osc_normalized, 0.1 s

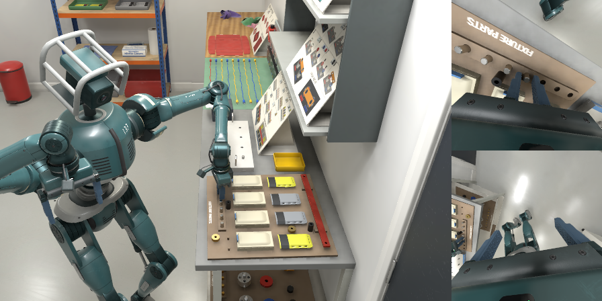R 349 -305 402, 0 1 -100, -30 -95 -1, 110. L 351 297 39, 0 0 -100, -79 61 0, 23. Base. Camera 1092 -704 1094, -48 67 -56, 81 59 1

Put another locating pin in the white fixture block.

[0.000, 0.000, 0.000, 0.000, 0.000, 0.000, -1.00, 0.000, 0.000, 0.002, 0.000, 0.000, 0.000, 1.00, 0.000, 0.000, 0.000]
